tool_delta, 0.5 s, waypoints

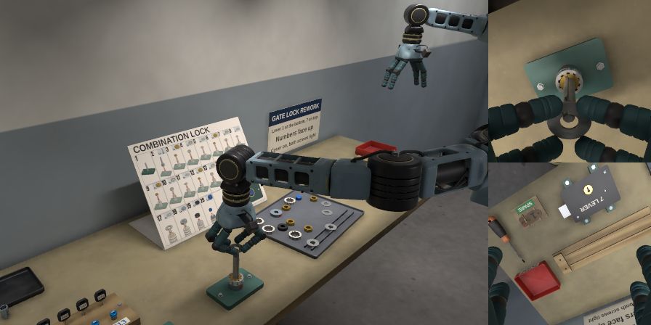R 552 281 1377, 0 100 0, -95 0 -30, 112, tips 19 -66 131, 19 66 131, -19 66 131, -19 -66 131. L -8 552 773, 0 100 1, -91 0 -42, 9, tips 19 12 108, 19 -13 108, -19 -13 108, -19 12 108. Base. Camera 660, 1 39 92, 100 -2 0

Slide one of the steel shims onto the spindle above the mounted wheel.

R499500500500500500500 L501499543500500501491t500497498i500505497m500505497r500495497
